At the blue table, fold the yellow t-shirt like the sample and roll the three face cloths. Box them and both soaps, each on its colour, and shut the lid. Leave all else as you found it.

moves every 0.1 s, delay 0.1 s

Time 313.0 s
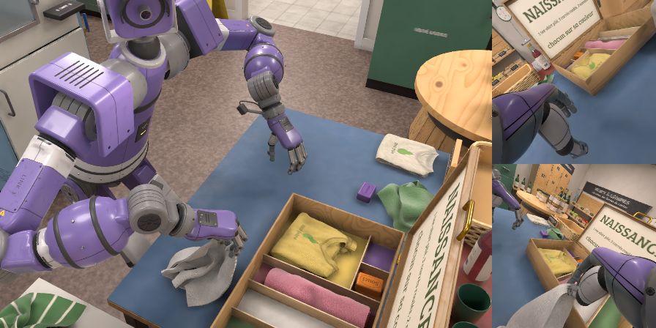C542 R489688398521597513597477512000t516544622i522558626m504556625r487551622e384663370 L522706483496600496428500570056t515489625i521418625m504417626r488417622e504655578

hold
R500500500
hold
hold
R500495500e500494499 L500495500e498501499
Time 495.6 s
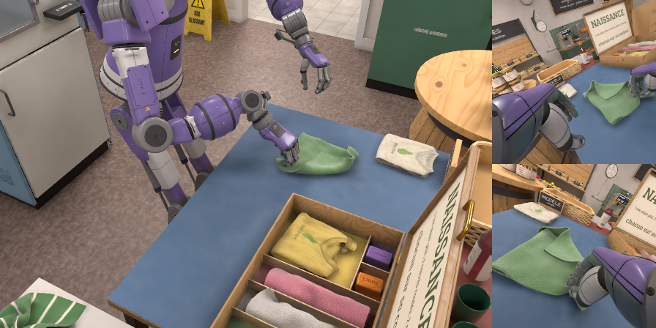C542 R529721506517598507579490440000t513545620i520557625m504556623r488552621e435679480 L550694563497596471427518566034t515478624i521428625m504428625r488427621e510630661

Rt507531481i498475488r500500501
Rt507532481m501488495
R500503499
Rm502488495r499500500
Rt507532480
R500502499i497475488
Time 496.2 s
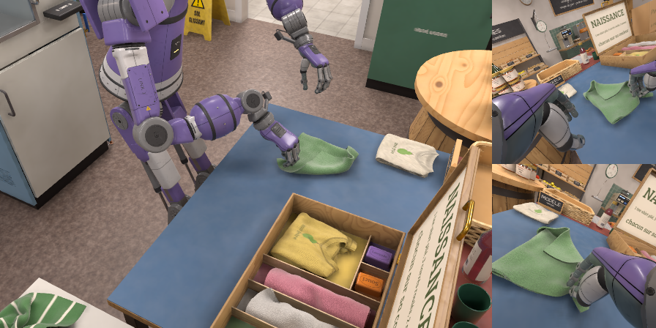C542 R529721506517598507579490440000t514546621i523556625m503555624r488550621e435679480 L550694564497596471427518566034t515478624i521428625m504428625r488427621e510630661

R500499500500499500500m501487494
R500495500500498500500r500500501
R500489499500498500500t507533480
R501483499500498499500
R502480499500497499500i498474487m502487494r500499500
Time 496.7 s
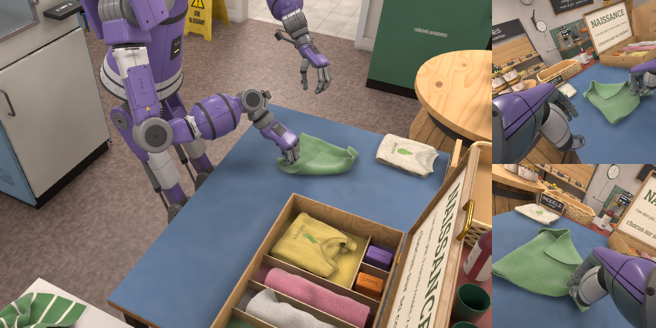C542 R529719506517598507580490441000t513545621i521556626m503555624r487550622e435679479 L550694563497596471427518566034t515478624i521428625m504428625r488427621e510630661

R502478500500496499500
R503477499500495499500t507533479
R504474498499494499500t507534479
R507471497500494499500e510490487
R508469497500494499500e511488487
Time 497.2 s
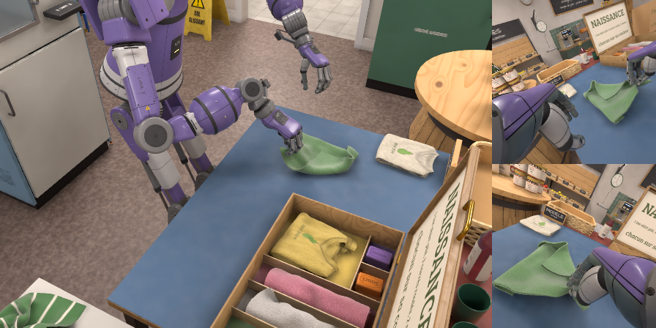C542 R531706505518598508585488449000t514546622i522556626m504555625r487549622e438675474 L550694563497596471427518566034t515478624i521428625m504428625r488427621e510630661

R508470496500494499500e511489488
R508470497500494498500e510489489
R506473498500495499500
R506472497501496499500
R506475497501496500500
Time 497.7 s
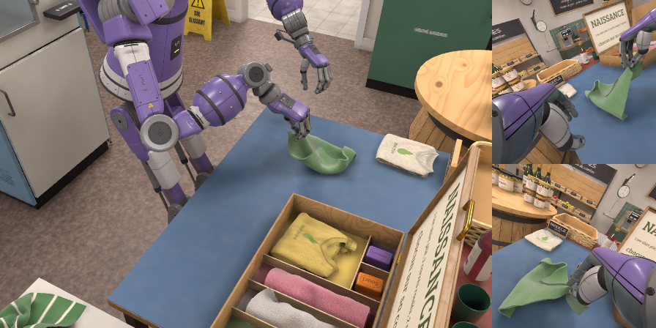C542 R535692504520598509589486456000t514546622i522556626m504555625r487549622e442671470 L550694563497596471427518566034t515478624i521428625m504428625r488427621e510629661

R506475498501496500500
R506476498501496500500
R505478498501496499500
R504483498500497499500
R502489499500498500500
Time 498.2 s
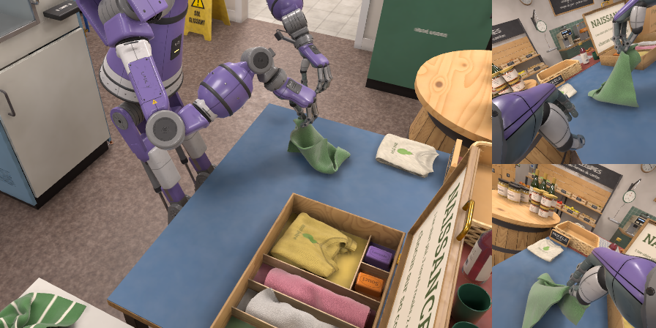C542 R538678503520597513592486463000t514546622i522556626m504555625r487549622e448665467 L550694563497596471427518566034t515478624i521428625m504428625r488427621e510629661

R501494500
hold
hold
hold
hold
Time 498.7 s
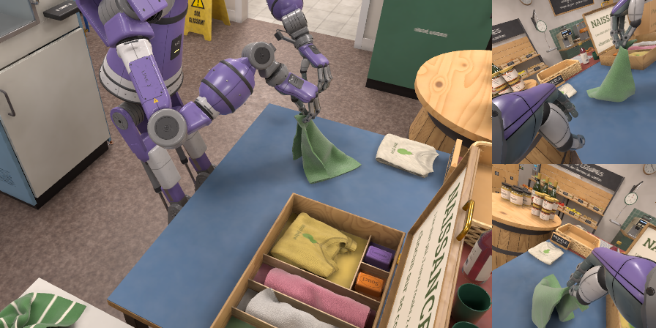C542 R538676503519597513592486464000t514546622i522556626m504555625r487549622e449665466 L550694563497596471427518566034t515478624i521428625m504428625r488427621e510630661

hold
hold
hold
hold
hold
